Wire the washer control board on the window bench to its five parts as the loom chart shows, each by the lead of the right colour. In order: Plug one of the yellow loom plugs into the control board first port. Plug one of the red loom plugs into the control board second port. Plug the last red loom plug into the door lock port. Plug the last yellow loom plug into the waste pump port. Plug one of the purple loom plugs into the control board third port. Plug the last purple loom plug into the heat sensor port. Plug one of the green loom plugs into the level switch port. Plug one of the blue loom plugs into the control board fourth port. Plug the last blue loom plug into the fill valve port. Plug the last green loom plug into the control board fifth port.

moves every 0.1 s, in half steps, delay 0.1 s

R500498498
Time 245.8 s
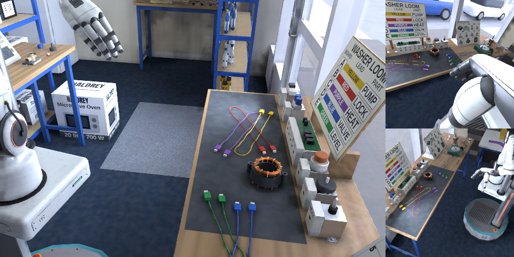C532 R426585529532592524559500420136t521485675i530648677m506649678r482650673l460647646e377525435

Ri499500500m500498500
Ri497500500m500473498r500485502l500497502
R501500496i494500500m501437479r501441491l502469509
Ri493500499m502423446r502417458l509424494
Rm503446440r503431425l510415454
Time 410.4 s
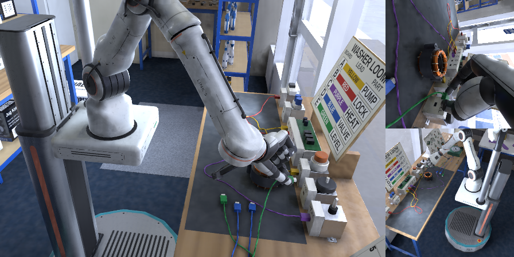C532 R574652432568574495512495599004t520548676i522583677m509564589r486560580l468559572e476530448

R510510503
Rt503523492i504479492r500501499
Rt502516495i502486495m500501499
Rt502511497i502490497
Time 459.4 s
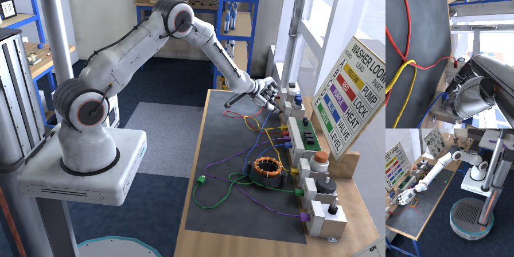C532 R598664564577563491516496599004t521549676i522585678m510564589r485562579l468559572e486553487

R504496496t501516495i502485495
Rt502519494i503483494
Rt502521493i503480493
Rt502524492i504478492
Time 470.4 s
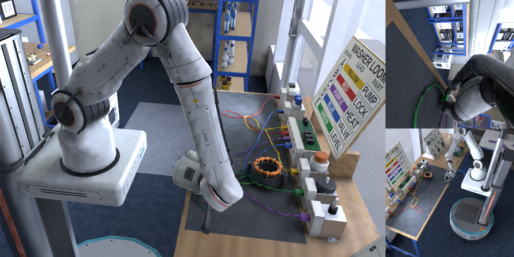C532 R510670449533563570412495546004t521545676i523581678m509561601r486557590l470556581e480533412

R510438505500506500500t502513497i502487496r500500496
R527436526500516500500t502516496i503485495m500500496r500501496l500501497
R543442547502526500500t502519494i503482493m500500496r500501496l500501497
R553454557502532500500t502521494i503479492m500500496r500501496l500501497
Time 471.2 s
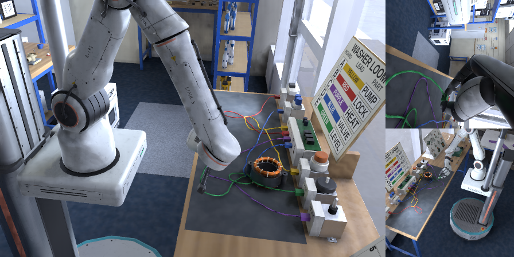C532 R527651464555564554433495574004t521546676i523581678m510562591r486558581l469559573e465520426

R551490549502538496500r500502499
R551492547502538496500
R551494545502536498500
R554496541502536498500
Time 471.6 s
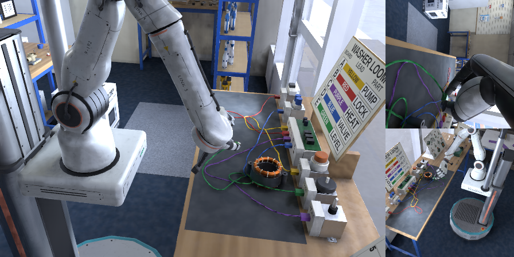C532 R540649474568564536457495590005t521546676i523581678m510564589r486560580l469559572e461517433

R558496539502536496500
R562498538502538498500
R566502536502538498500
R574504532502536498500
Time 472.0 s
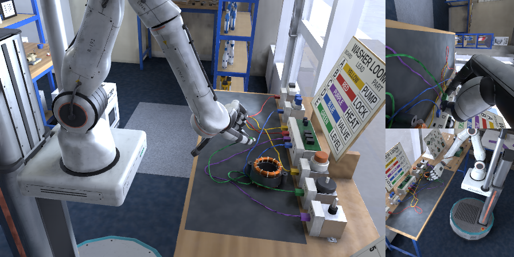C532 R554649482575564516483495598005t521546676i523581678m510564589r486560580l469559572e462518440

R579504527500534498500
R579508519500532498500
R577514513500526498500
R566518504500516498500
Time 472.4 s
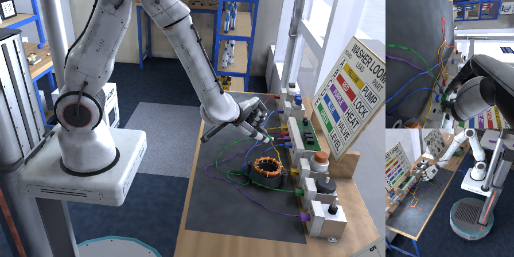C532 R572651486577564497508495600005t521546676i523581678m510564589r486560580l469559572e469521446

R552518499
R536518496500502496500
R524516495
R512510497
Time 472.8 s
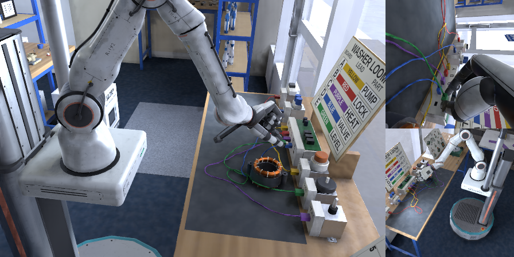C532 R582656486577563493513495599005t521546676i523581678m510564589r486560580l469559572e477526448

Rt503523492i504478491r499501499
Rt502515496i502485495m500500499
Rt502511497i502489496
hold
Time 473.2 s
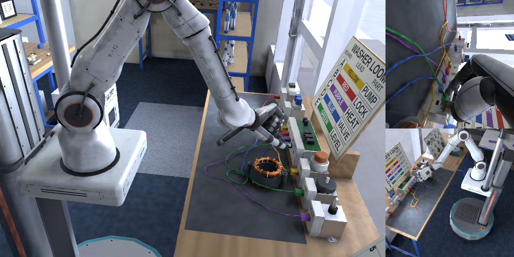C532 R584656486577563493513495599005t521546676i523581678m510564589r485561579l469559572e478527448

hold
R496496498
hold
hold
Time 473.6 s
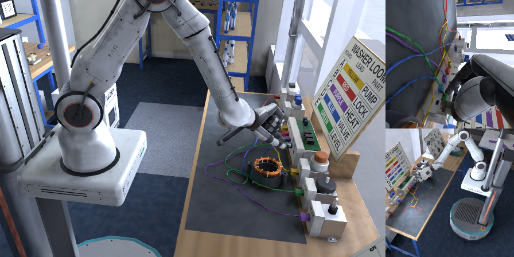C532 R583656486578563493513495599006t521546676i523582678m510564588r485561579l469559572e477526448

hold
R500508500
R502518500502500500500
R502522500
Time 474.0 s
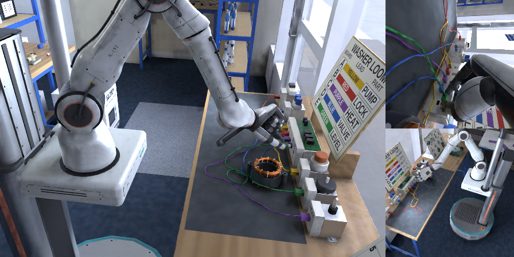C532 R584658486577563493513495599006t521546676i523582678m510564588r485561579l469559572e479528448

R502522500
R504520500
R506518498
R506510498
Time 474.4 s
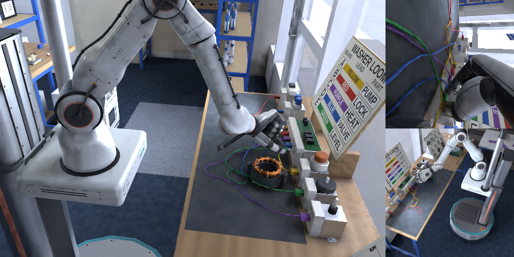C532 R585663487577563493513494599006t521546676i523582678m510564588r485561579l469559572e483531449

R506504498
R508498498
R506496496
R504496496
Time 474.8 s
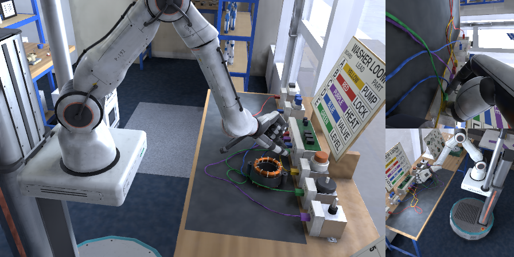C532 R587664486577563493513494599006t521546676i523582678m510564588r485561579l469559572e485532449

R504496496
R508498498
R508498498
R506498498t501512497i502486496
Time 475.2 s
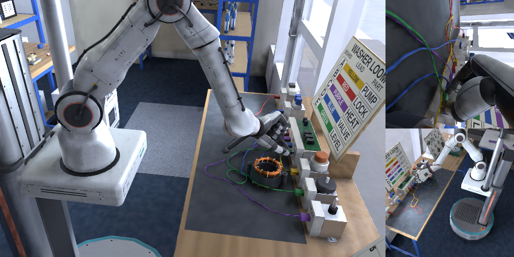C532 R589664486577563493513494599006t522546676i523581678m510564588r485561579l469559572e485533448

Rt501515496i503484495
Rt501518495i503481494
Rt501521494i503479492
R502498496500500498500t502525492i504475490
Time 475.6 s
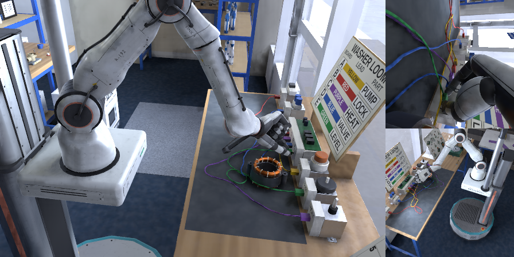C532 R589664486577563493513494599005t522546676i523581678m510564588r485561579l469559572e485533448

R506500496t502526491i504474489
R510500497500500498500
R512500497
R516500495
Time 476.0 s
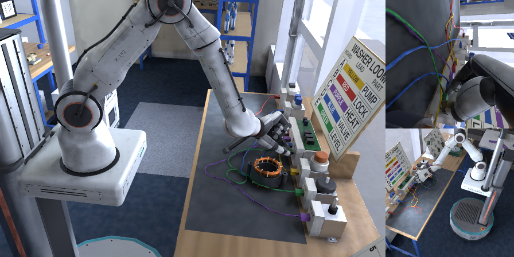C532 R589664486578562493513494599005t522546676i523581678m510564588r485561579l469559572e486533448

R518500495
R516500495
R518500495
R500500498500500500500
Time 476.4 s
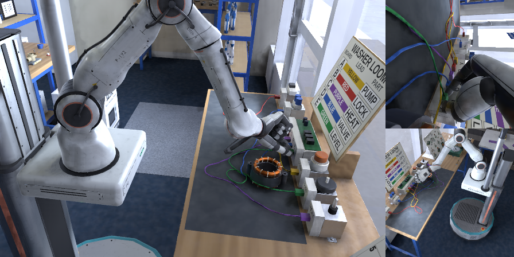C532 R590664486578563493513494599005t522546676i523580678m510564588r485561579l469559572e486534448

hold
R502500498500500498500
hold
hold
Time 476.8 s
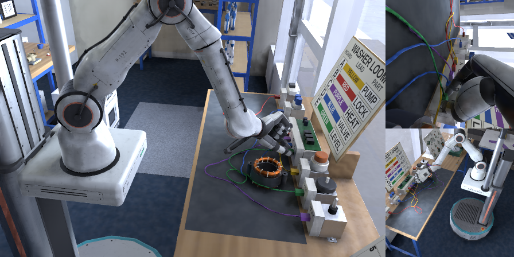C532 R590664486578562493513494599005t521546676i523580678m510564588r485561579l469559572e486533448

hold
R498500498
R494500498
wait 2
R494498496t503520494i504480492
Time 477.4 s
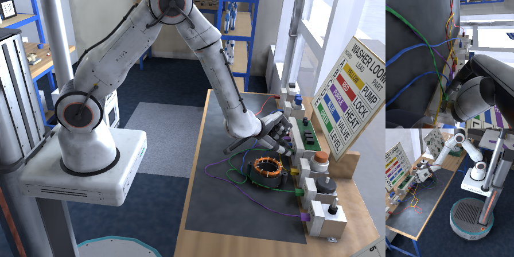C532 R590664486578562493513494599005t521546676i523581678m510564588r485561579l469559572e486533448

R494496492t501507498i501493498
Rt500499500i500501500
Rt500498500
Rt500497500i500500499
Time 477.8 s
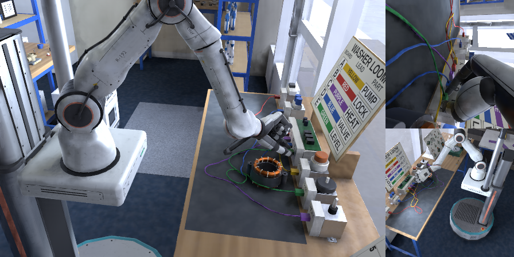C532 R590664485578562493513494599007t521546676i522584679m510564588r485561579l469559572e486533448

hold
Rt500499500
Rt500502500
R496494498
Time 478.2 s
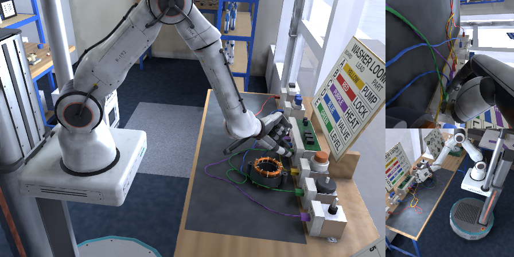C532 R590664485578562493513494599010t521544676i522585678m510564588r485561579l469559572e486533448

R492486500i500497499r501500500l499500500
R484474501t500498500i499500499m500500501r501500501l499500501
R476460501t500492500i499511499m500500503r501499502l500499502
R470450502t501486501i499518500m499498510r500497509l501497507
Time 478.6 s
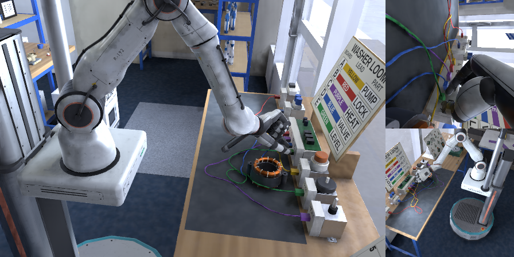C532 R587659485578562493513494599012t521542676i522587677m510564590r486560580l468559573e481529448

R462440504t500483501i499520501m499496509r499498506l503496507
R456434505t500482501i500518501m499499509l502498507
R448426505t500484500i500516500m500502505r500498505l501501504
R442424505i500510500m500501506l500501504
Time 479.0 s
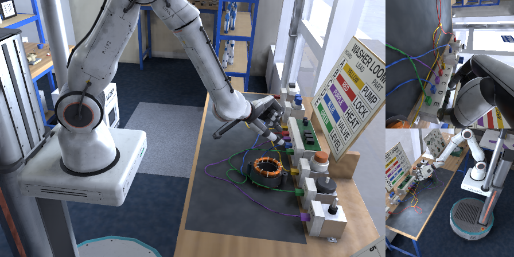C532 R577645487578562493513494599045t521521677i521612678m509562601r486558588l470556581e466520446

R440424507r500498504l500500503
R444432507r500500503
R454446505m500500501r500501502
R464462504r500501502
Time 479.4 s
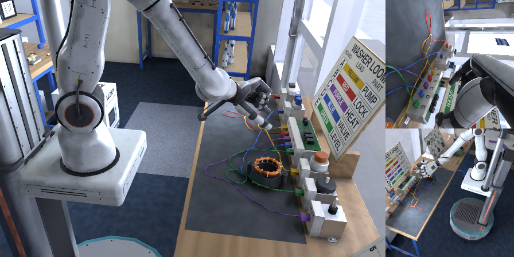C532 R565631488578562493513494599052t521516677i521617678m509562605r486556593l469556584e446513443

R478480501
hold
hold
hold
